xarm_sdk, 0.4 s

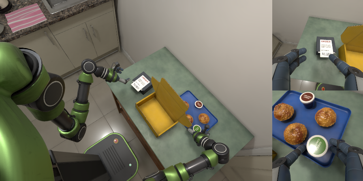R 641 -197 890, 47 31 -83, 55 -83 0, 62, tips 0 -40 145, 12 39 147, -12 39 147. L 429 313 1066, 70 5 -71, 8 -100 0, 59, tips 0 39 145, 12 -37 147, -12 -38 147. Base. Camera 223 -109 1830, 25 35 -90, 83 -56 1
right.set_servo_cartesian([641.0, -197.2, 889.9, 179.8, -34.0, 33.7])
right.set_gripper_position(420)
right.move_thumb(0.0, -40.2, 145.0)
right.move_index(11.5, 39.1, 146.5)
right.move_middle(-11.5, 39.1, 146.5)
left.set_servo_cartesian([429.4, 313.2, 1065.7, -180.0, -45.0, 4.3])
left.set_gripper_position(399)
left.move_thumb(0.0, 38.8, 145.1)
left.move_index(11.5, -37.5, 146.5)
left.move_middle(-11.5, -37.5, 146.8)
base.move(0.0, 0.0, 0.0)

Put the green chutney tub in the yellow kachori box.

right.set_servo_cartesian([641.1, -197.2, 890.0, 179.8, -34.0, 33.7])
right.set_gripper_position(312)
right.move_thumb(0.0, -31.6, 145.1)
right.move_index(11.5, 30.6, 146.6)
right.move_middle(-11.5, 30.6, 146.6)
left.set_gripper_position(400)
left.move_thumb(0.0, 38.3, 145.1)
left.move_index(11.5, -37.2, 146.4)
left.move_middle(-11.5, -37.3, 146.6)
base.move(0.0, -0.1, 0.0)
